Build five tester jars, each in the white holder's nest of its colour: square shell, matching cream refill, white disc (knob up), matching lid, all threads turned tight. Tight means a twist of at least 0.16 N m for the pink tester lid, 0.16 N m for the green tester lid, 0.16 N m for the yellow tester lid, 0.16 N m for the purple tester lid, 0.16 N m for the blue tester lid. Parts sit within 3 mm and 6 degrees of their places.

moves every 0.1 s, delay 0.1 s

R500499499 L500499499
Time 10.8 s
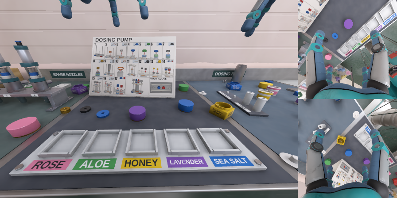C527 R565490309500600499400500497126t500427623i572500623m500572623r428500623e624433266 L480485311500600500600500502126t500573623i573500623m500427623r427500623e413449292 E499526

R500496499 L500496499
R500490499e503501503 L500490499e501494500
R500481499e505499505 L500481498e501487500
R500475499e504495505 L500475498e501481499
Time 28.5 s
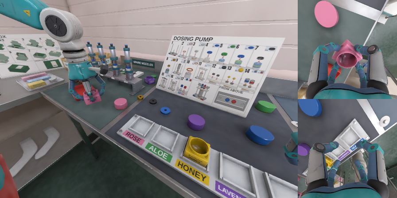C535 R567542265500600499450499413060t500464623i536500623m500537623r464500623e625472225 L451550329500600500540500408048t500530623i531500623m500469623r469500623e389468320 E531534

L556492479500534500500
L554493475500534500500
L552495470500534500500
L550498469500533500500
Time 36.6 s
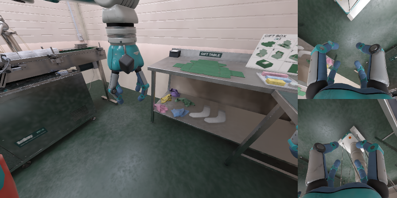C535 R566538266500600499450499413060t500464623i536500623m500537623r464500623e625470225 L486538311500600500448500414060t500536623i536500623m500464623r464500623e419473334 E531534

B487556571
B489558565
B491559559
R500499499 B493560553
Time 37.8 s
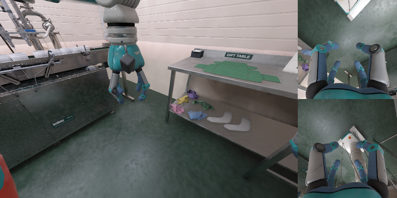C535 R566538265500600499450499413060t500463623i536500623m500537623r464500623e624470225 L486538311500600500448500414060t500536623i536500623m500464623r464500623e419473334 E531534

B464557487
R502500497 B457556480
R500499497 L500498498 B451554474
L498498498 B446551471
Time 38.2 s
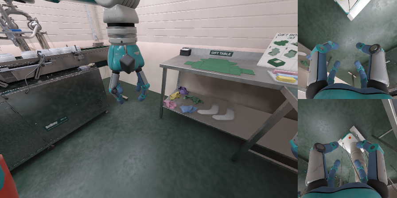C535 R566538265500600499450499413060t500463623i536500623m500537623r464500623e625470225 L486538311500600500448500414060t500536623i536500623m500464623r464500623e419473334 E531534

Le500496501 B441549467
L501499500500501500500 B436547461
B432545457
R499497499 L499498499 B430541457
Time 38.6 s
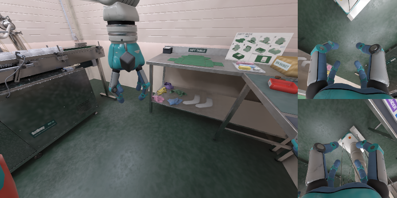C535 R566537265500600499450499413060t500463623i536500623m500537623r464500623e625470225 L486537311500600500448500415060t500536623i536500623m500464623r464500623e419471334 E531534

B429537458
R501500501 B428535455
B427533453
B427530456
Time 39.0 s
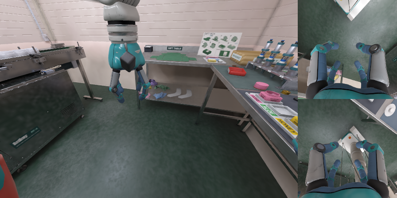C535 R567537265500600499450499413060t500463623i536500623m500537623r464500623e625470225 L487537311500600500448500415060t500536623i536500623m500464623r464500623e420471334 E531534

B429525461
B433523463
B437520465
B441518469
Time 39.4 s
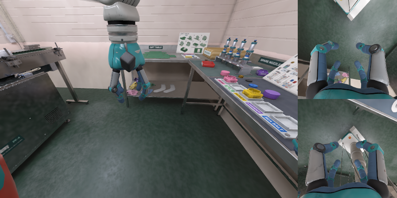C535 R567537265500600500450499413060t500463623i536500623m500537623r464500623e625470225 L487537311500600500448500415060t500536623i536500623m500464623r464500623e420471334 E531534

B449515478
B455513482
B463511488
R501499501 B471510496
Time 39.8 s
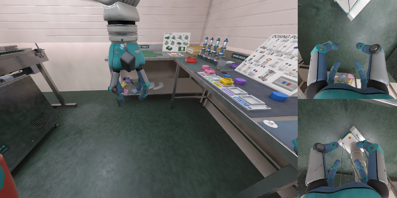C535 R567537265500600500450500413060t500463623i536500623m500537623r464500623e625470225 L487537311500600500448500415060t500536623i536500623m500464623r464500623e420471335 E531534

B480509504
B489508512
hold
hold
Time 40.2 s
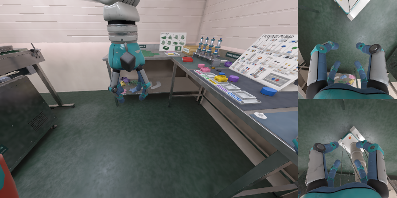C535 R567537265500600499450499413060t500463623i536500623m500537623r464500623e625470224 L487537311500600500448500415060t500536623i536500623m500464623r464500623e420471334 E531534

hold
L499498497
hold
hold
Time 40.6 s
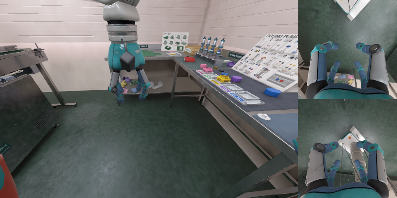C535 R567537265500600500450500413060t500463623i536500623m500537623r464500623e625470225 L487537311500600500448500415060t500536623i536500623m500464623r464500623e420471334 E531534

hold
hold
B500500500
E492500
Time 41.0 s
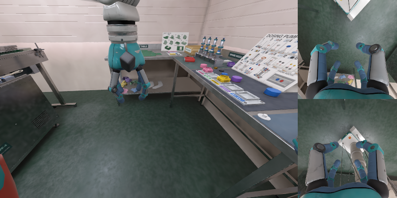C535 R567537265500600500450500413060t500463623i536500623m500537623r464500623e625470225 L487537311500600500448500415060t500536623i536500623m500464623r464500623e420471335 E531534

E473500
E444500
E413500
E384500
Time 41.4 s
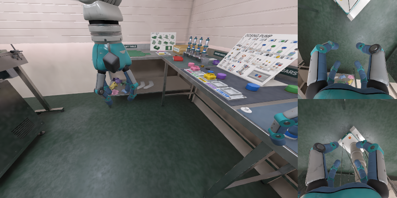C535 R561537274500600499463499407060t500463623i536500623m500537623r464500623e624470242 L475537308500600500460500408060t500536623i536500623m500464623r464500623e406471322 E523534

E361500
E346500
E340500
E343500
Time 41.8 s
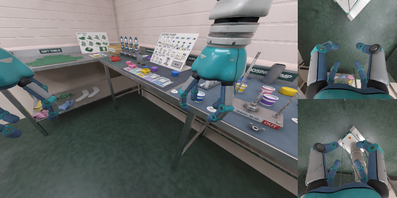C535 R520537302500600500529499404060t500463623i536500623m500537623r464500623e590470316 L432537275500600500526500404060t500536623i536500623m500464623r464500623e369471242 E485534

E356500
E377500
E405500
E438500
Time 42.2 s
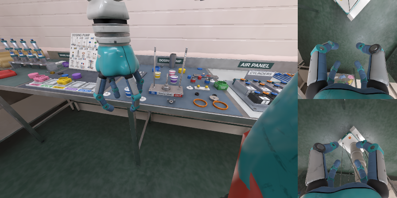C535 R479537301501600500576499435060t500463623i536500623m500537623r464500623e529470350 L418537230500600500574500433060t500536623i536500623m500464623r464500623e383471169 E452534

hold
hold
hold
hold
